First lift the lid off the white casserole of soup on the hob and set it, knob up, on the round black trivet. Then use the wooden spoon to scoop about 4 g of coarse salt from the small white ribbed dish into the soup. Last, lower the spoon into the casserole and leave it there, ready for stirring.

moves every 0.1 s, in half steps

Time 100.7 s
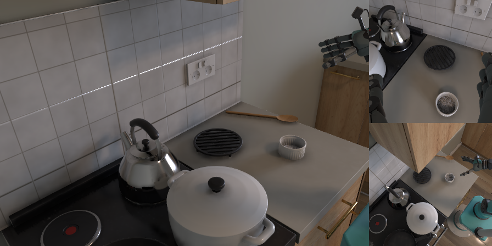C530 R595581472415545528531499595106t500436622i519562623m500562623r481562623

hold
Rr500502499
Rr500509496
Rr500512494
Rr500519488
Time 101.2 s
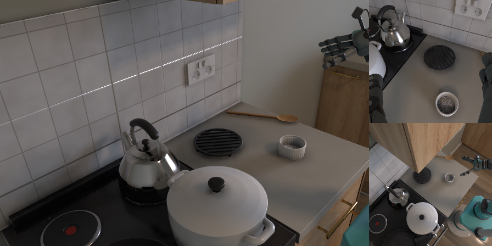C530 R595581472415545528531499595106t500436622i519562623m500562623r481571619

Rr500515490
Rr500511492
Rr500506495
hold
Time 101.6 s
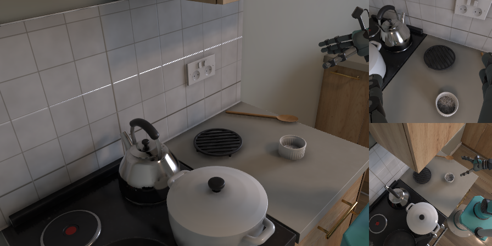C530 R595581472415545528531499595106t500436622i519562623m500562623r481585610

Rr500502498
R493502493500500497500t500504500i500496500m500496500
R481508482499498496500t500507500i500493500m500493500
R466514466498496491500t500510500i500490500m500490500
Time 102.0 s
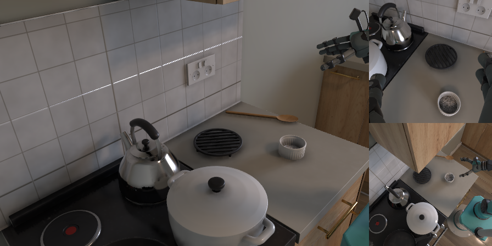C530 R592582470416547527530499595101t500441622i519557624m500557624r481586608

R451520453498494486500t500511500i500490500m500490500
R439524440498492483500t500509499i500490499m500490499
R432528435496492481500t500508499i500489499m500489499
R432528432497492479500t500506500i500491500m500491500
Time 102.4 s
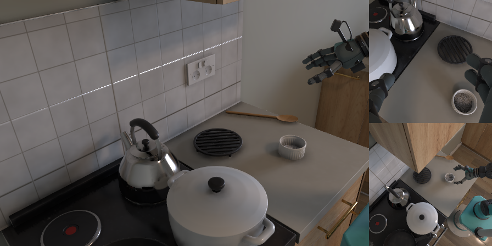C530 R579587457421558522525497597078t500451622i519544623m500544623r481586608

R433528434498492480500t500506500i500496500m500496500
R435526438496492481500t500507500i500497500m500497500
R435526438496492481500t500503501i500494500m500494500r500499501
R433526437496490481500t500498500i500498500m500498500r500501500
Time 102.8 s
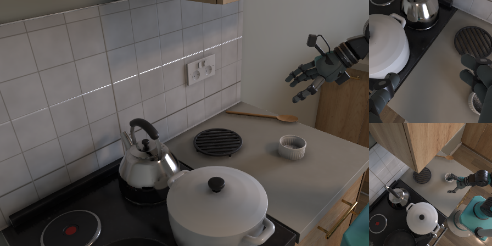C530 R565593444429568516518497598068t500456622i519539623m500539623r481586609

R432528432498490480500t500500499
R428530431498492480500t500502499
R426528429498492480500t500512500i500492500m500492500r500498502
R426528432496490481500t500503500i500501500m500501500r500501499
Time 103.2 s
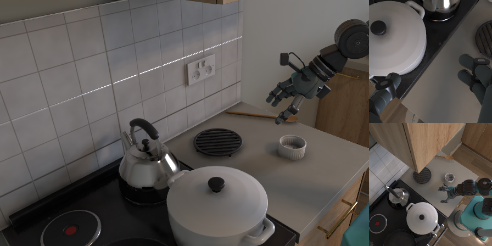C530 R550599430439578510512497599061t500460622i519536623m500536623r481585610

R426528432496490481500r500501499
R426530429496490481500
R426530429498492480500
R429528432496492481500
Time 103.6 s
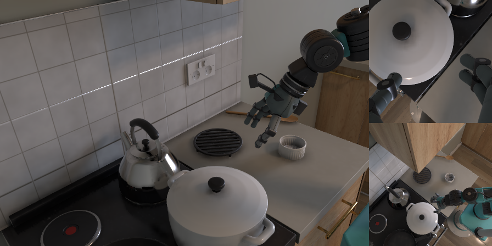C530 R535605415450586504505498600065t500459622i519539623m500539623r481585610

R436526439495492483500
R445522450498492486500
R459516464499494490500
R474510475499498493500
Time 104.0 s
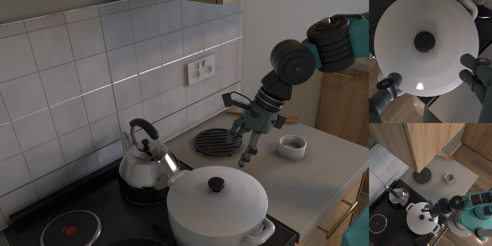C530 R525610405458591501501499600066t500459622i519539623m500539623r481585610

hold
R497502497
hold
hold
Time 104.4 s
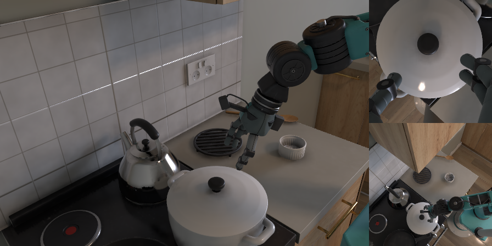C530 R524610404459591501501500600066t500459622i519539623m500539623r481585610

R492516500t500502500i500498500m500498500
R482536498500498500500t500504500i500497500m500497500r500501499
R469558496t500501500i500499500m500499500
R463568496t500502500i500498500m500498500
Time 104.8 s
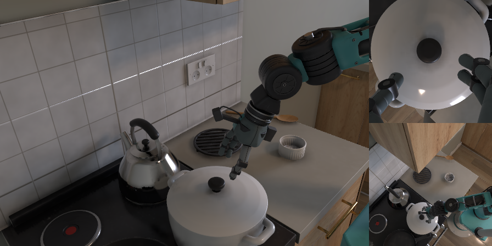C530 R521617404459591500500500600062t500461622i519538623m500538623r481585610

R466566496t500500499i500501500m500501500r500502498
R473556498t500500499i500501500m500501500
R480544499t500499500i500501500m500501500
R486532499
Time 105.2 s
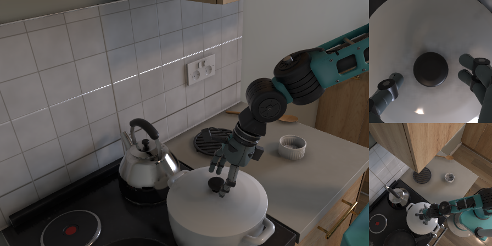C530 R514629403459591500500500600062t500461621i519538623m500538623r481584610

R493516501
R497506500
Rt500501500
hold
Rt500502500i500498500m500498500
Rt500505500i500495500m500495500
hold
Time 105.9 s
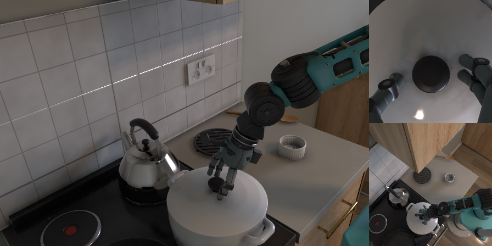C530 R513631403459591500500500600061t500461622i519537623m500537623r481584610

Rt500505500i500495500m500495500
Rt500505500i500495500m500495500
Rt500505500i500495500m500495500
Rt500505500i500495500m500495500
Rt500505500i500495500m500495500
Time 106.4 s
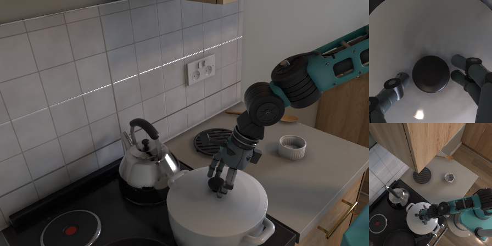C530 R513631403459591500500500600045t500469622i519529623m500529623r481584610

Rt500505500i500495500m500495500
Rt500505500i500495500m500495500
Rt500505500i500495500m500495500
Rt500505500i500495500m500499500
Rt500505500i500495500
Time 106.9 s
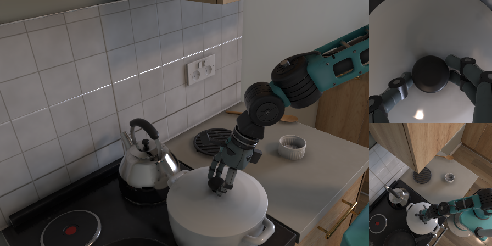C530 R513631403459591500500500600036t500475622i519523623m500525623r481585610

Rt500500499i500498500
Rt500511497i500491498m500490498r500500499
Rt500522491i500483494m500480494r500498502
Rt500527489i500479492m500478492r500495504
Rm500478493r500495504
Rt500527488i500479492m500478492r500495504
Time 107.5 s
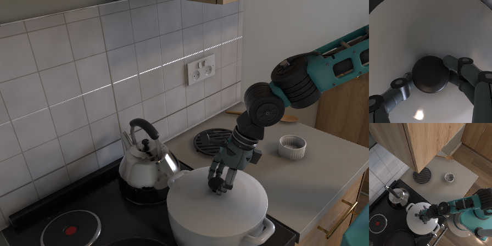C530 R513631403459591500500500600031t500477621i519520623m500523623r481579614

Rm500477492r500495503
Rt500528488
R500496500t500528487i500478491m500476491r500497502
R500484500t500529487i500477491r500495503
R501470501t500529486m500475491r500494503
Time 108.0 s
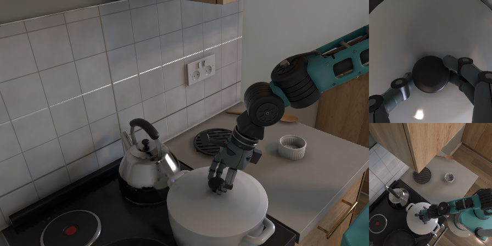C530 R513631403460591500500500600031t500477621i519520623m500523623r481574618

R502450511499502501500r500496502
R510440529499506501500m500474490r500497501
R525448559500514503500r500497502
R535472585501520501500
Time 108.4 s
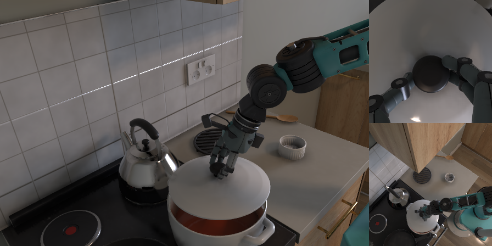C530 R515623407459591501503500600031t500477621i519520623m500523623r481569620

R540490602501524501500r500497501
R538498603501526501500r500499500
R537500605501526501500
R533504606500524500500r500499500
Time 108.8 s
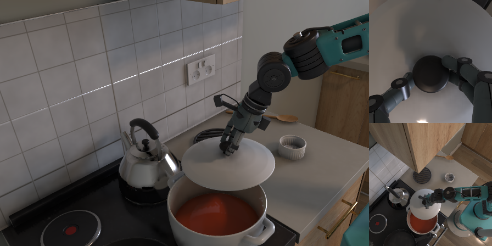C530 R523622431459591510522500597031t500477621i519519623m500523623r481566621

R525508607500524500500
R520512607501524501500
R514516607501522501500
R510520608501520501500
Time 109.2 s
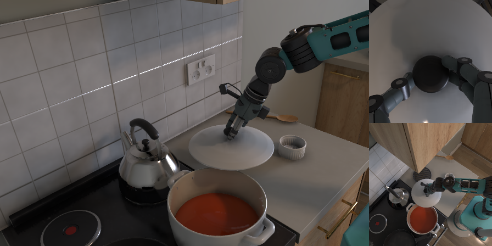C530 R528626454461591516538500592031t500477621i519519623m500524623r481565622

R503526606501520501500
R497528603501520501500
R493532602501518501500
R492532603501518501500
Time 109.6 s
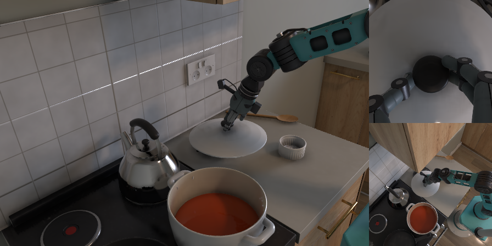C530 R528633476463590522551500586031t500477621i519519623m500524623r481565622

R490534602501518501500
R489534600501518501500
R489536594501516501500
R492538583501514501500
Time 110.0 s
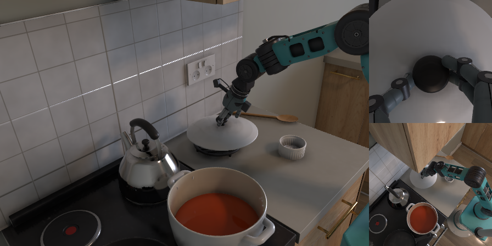C530 R526640495465590526560500580031t500477621i519519623m500524623r481565622

R495542554501510501500
R498544527
R498538507
R501528501
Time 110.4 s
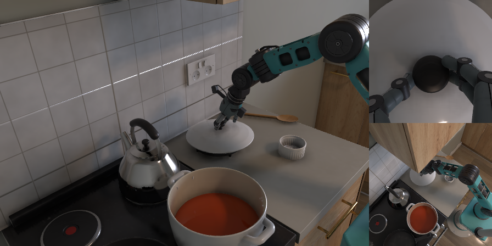C530 R525652506467590528565500576031t500477621i519519623m500524623r481565622

R503516497
R503510497
hold
hold
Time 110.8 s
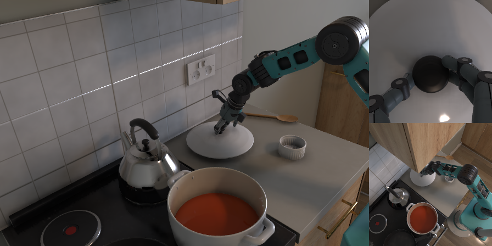C530 R525655506467590529565500576031t500477621i519519622m500523623r481565622

hold
R500502500t500521492i500482494m500478492r500501500
Rt500510500i500503503m500490499r500507497
R500502500t500488506i500537502m500515504r500512494
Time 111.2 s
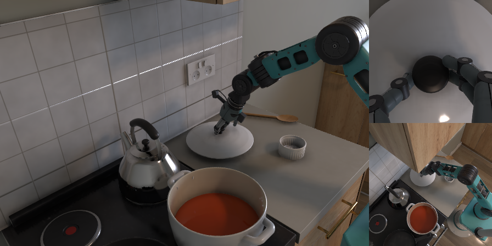C530 R525655506466590529565499576032t500476621i519520623m500524623r481567621

Rt500465503i500560491m500534502r500515491
Rt500461499i500558484m500533499r500514490
Rt500469496m500524497
Rt500484496i500515489m500513496r500507495
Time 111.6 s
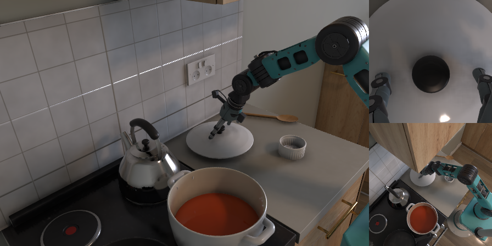C530 R525655506466590529565500576096t500444625i519580614m500555625r481583611

Rt500491497i500505496
Rt500495498i500503497
R503492497t500501499m500498500
R509478492t500506499m500493500
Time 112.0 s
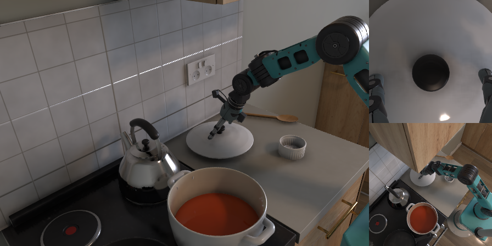C530 R525655506466590528565500576106t500437622i519584611m500561623r481585609

R519460494t500509499m500490500
R533446500500498497500t500510499m500490499
R546450523500496492500t500510499m500490499
R553470554502494485500t500508500m500489498
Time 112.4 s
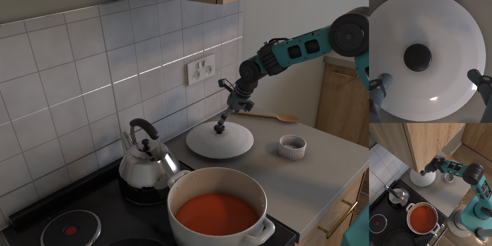C530 R532645508469591528563497578083t500449622i519583611m500547623r481585610

R558492577501492480500t500507500m500489494
R559500584501490480500t500506499m500489490
R557504586501488480500t500507497m500490488
R557506586499488479500t500508494m500490491
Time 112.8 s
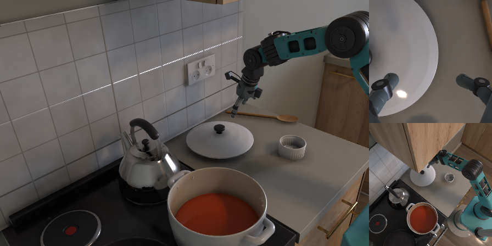C530 R543644523479594527557489581063t500455621i519583611m500534614r481585610

R557512586498490480500t500508491m500490495
R556514584496488481500t500509489m500490498
R556516584496488481500t500509490m500495499
R556518584495488483500t500509494m500495500
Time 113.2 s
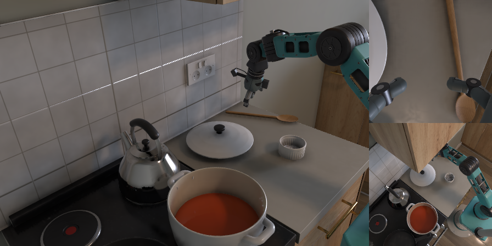C530 R557648543492597523547483587040t500468609i519583611m500523609r481585610

R553520581496488484500t500507497
R548520573495488486500t500506499
R537514558498490489500t500507500m500499500
R527510541498494491500
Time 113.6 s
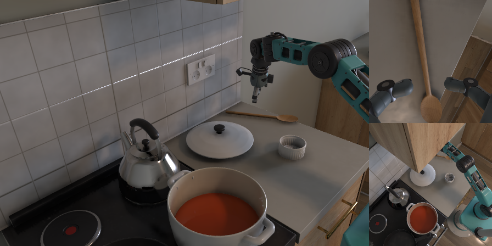C530 R567651557499598520538482591030t500475607i519583611m500521609r481585610

R516506523
R505504509500498497500t500502500
R501500501
hold
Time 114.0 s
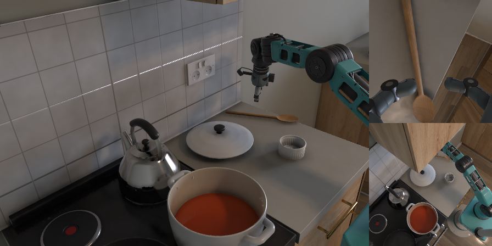C530 R568652559501598520537481591028t500478608i519583611m500521609r481585610

hold
R497516497496500501500
R495536494491498502500
R492558491487496504500
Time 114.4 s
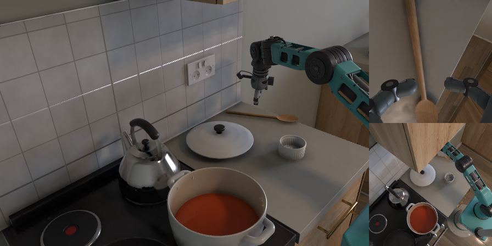C530 R568657558500599516536485592028t500478608i519583611m500521609r481585610

R489568488484496504500
R492568491484498504500
R496556496487498504500
R499540499491498502500
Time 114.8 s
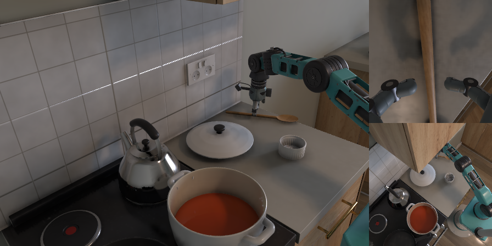C530 R566670556497600506534495594028t500478608i519583611m500521609r481585610

R500530500493500501500
R500520500
R500514500
R497508500
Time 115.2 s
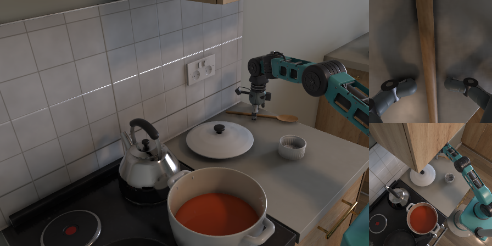C530 R566673556497600504534498594028t500478608i519583611m500521609r481585610

R500504500
hold
hold
R500504500t500499501
hold
R500506500
Ri500503497
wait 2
Rt500502501m500497501
Rt500504501m500495501
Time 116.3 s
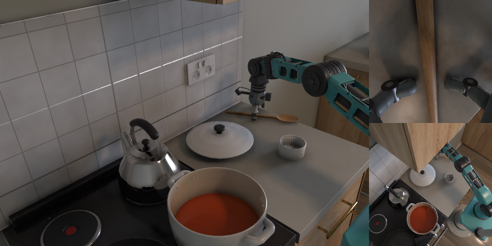C530 R566674556497600504534498594026t500479607i519583611m500520609r481585610

Rm500495500
Rt500504500m500495500
Rm500495500
Rm500495500
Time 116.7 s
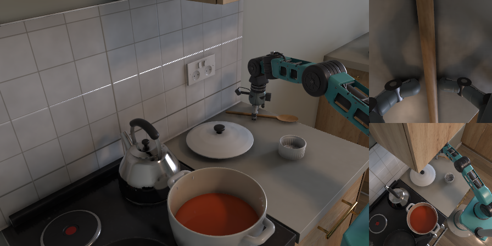C530 R566674556497600504534498594017t500482607i519583611m500514609r481585610

Rt500503500m500495500
Rt500503501m500495501
Rt500504501
Rt500504501m500495501
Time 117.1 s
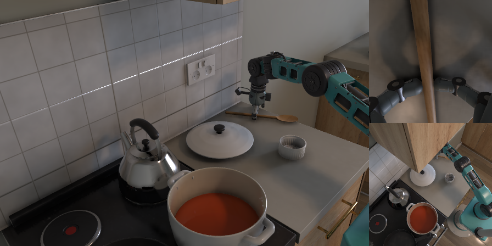C530 R566674556497600504534498594011t500484607i519583611m500510609r481585610

Rt500504500m500495500
R500506500t500500499i500502498m500497498r500501499
Rt500502498i500501499m500494496r500499501
Rt500504498i500497502m500492495r500496503
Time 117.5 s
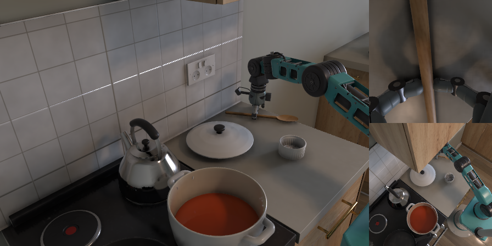C530 R566674556497600504535498594008t500485607i519583611m500508608r481584610

Rt500504498i500495504r500494505
Rt500505498i500494504m500492496r500494505
Ri500494505r500495504
hold
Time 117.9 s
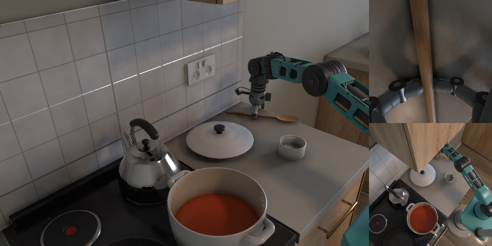C530 R566674556497600505535497594007t500486607i519581613m500507609r481580614

Ri500494504r500495503
R500502492
R505500482496498496500
R510498469495500491500r500494504
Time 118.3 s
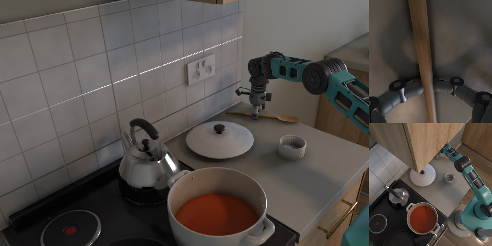C530 R567673555499600504534497594007t500486607i519580614m500508609r481580614

R514500460493500487500
R517500457492500483500i500494504r500494504
R517502454491500481500
R516504458491500484500r500494504
